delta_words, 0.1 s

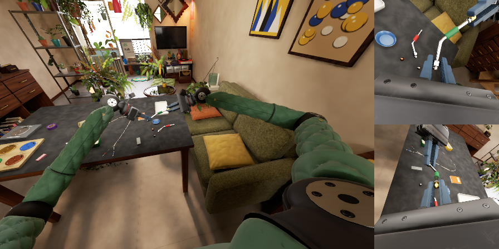R -103 389 625, -90 44 6, -25 -60 76, 12. L -226 439 601, 73 63 27, 55 -30 -78, 18. Camera 600, 0 63 78, 100 0 0

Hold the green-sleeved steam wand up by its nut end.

R right 2 near 1 tipnear 24 cw 12 tipleft 2 close 12 L right 0 tipaway 0 close 18
